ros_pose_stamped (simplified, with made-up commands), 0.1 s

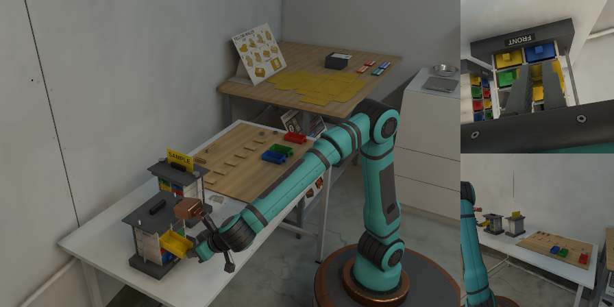R 695 389 109, 70 -27 -66, 36 93 0, 13. Base. Camera 350 1400 1045, 18 -86 -48, -98 -20 -2
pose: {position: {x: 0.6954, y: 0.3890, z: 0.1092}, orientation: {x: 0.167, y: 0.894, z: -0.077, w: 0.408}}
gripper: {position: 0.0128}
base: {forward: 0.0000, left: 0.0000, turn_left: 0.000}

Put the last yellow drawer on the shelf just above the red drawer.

pose: {position: {x: 0.7052, y: 0.3852, z: 0.1205}, orientation: {x: 0.171, y: 0.914, z: -0.066, w: 0.361}}
gripper: {position: 0.0000}
